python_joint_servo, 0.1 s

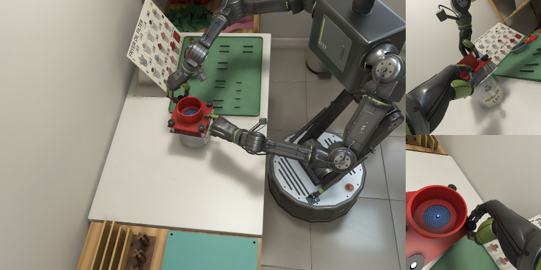R joints 71 40 -75 83 48 -66 51, 623 -229 926, -1 0 -100, 100 -8 -1, 27, tips 13 26 124, 24 69 125, 6 68 125, -9 40 62, -21 40 56. L joints 36 19 -48 81 80 -30 -45, 550 -51 875, 29 -51 -81, -40 71 -58, 0, tips 33 -78 95, 29 -110 121, 5 -40 64, -10 -38 58, -22 -37 55. Torso joints 447. Base. Camera 823 773 2087, -15 -55 -82, -92 38 -9
right.servo_j([1.237, 0.701, -1.309, 1.442, 0.829, -1.147, 0.888])
right.gripper.move(0.027)
right.move_thumb(0.013, 0.026, 0.124)
right.move_index(0.024, 0.069, 0.125)
right.move_middle(0.006, 0.068, 0.125)
right.move_ring(-0.009, 0.040, 0.062)
right.move_little(-0.021, 0.040, 0.056)
left.servo_j([0.629, 0.330, -0.830, 1.411, 1.402, -0.522, -0.782])
left.gripper.move(0.000)
left.move_thumb(0.033, -0.078, 0.095)
left.move_index(0.029, -0.110, 0.121)
left.move_middle(0.005, -0.040, 0.064)
left.move_ring(-0.010, -0.038, 0.058)
left.move_little(-0.022, -0.037, 0.055)
torso.move(0.447)
base.move(0.000, 0.000, 0.000)

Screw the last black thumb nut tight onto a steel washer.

right.servo_j([1.248, 0.750, -1.314, 1.374, 1.118, -0.949, 0.371])
right.gripper.move(0.026)
right.move_thumb(0.014, 0.027, 0.124)
right.move_index(0.024, 0.068, 0.125)
right.move_ring(-0.009, 0.040, 0.065)
right.move_little(-0.021, 0.039, 0.058)
left.servo_j([0.632, 0.329, -0.836, 1.403, 1.390, -0.528, -0.773])
left.move_index(0.028, -0.102, 0.124)
left.move_little(-0.022, -0.038, 0.055)
